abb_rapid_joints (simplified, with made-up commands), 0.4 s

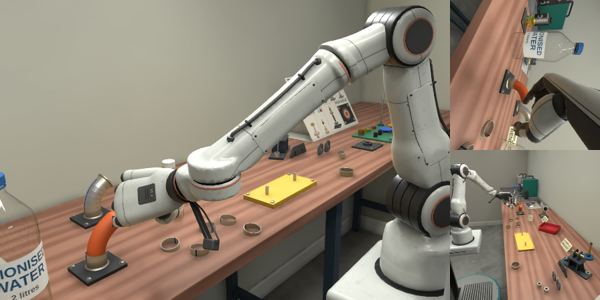R joints -61 10 115 -97 56 32, 515 389 120, 63 -50 -59, 62 78 0, 34, tips 21 28 177, 21 105 178, 9 62 105, -14 57 93, -31 56 84. Torso joints 506. Base. Camera -172 864 525, 65 -70 -29, -74 -67 -4
MoveAbsJ [-61.5,10.4,115.0,-97.0,56.4,32.4], v10, fine, tool0;
g_MoveTo 33.5;
Set_thumb [21.0,28.4,176.6];
Set_index [21.5,104.7,177.8];
Set_middle [8.8,61.7,105.1];
Set_ring [-14.2,56.8,93.4];
Set_little [-30.8,55.9,84.4];
Set_torso [505.6];
Set_base [0.0,0.0,0.0];

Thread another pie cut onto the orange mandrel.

MoveAbsJ [-59.4,-0.4,135.7,-107.9,52.2,45.5], v300, fine, tool0;
g_MoveTo 33.4;
Set_thumb [21.2,28.4,176.6];
Set_index [21.6,105.0,177.8];
Set_middle [8.7,61.9,105.4];
Set_ring [-14.3,56.6,93.4];
Set_little [-30.5,55.9,84.4];
Set_base [0.0,-0.2,0.0];
